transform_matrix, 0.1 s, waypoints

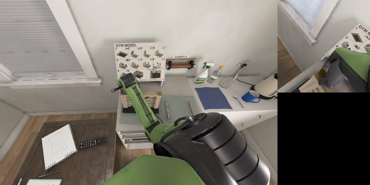R 551 -191 232, 1 0 -100, 99 -13 1, 13, tips 13 28 124, 16 66 125, 7 45 75, -10 41 68. Base. Head -33 52. Camera 113 -42 791, 52 -34 -79, -55 -84 0
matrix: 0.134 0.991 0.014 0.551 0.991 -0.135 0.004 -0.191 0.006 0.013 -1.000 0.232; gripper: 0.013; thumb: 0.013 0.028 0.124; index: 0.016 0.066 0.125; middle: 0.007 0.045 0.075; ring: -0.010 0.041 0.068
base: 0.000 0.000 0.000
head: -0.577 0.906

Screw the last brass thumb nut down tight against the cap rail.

matrix: 0.143 0.990 0.000 0.551 0.990 -0.143 0.003 -0.191 0.003 -0.001 -1.000 0.232; gripper: 0.018; thumb: 0.015 0.023 0.124; index: 0.015 0.071 0.125; middle: 0.007 0.045 0.074
base: 0.000 0.000 0.001
head: -0.563 0.906
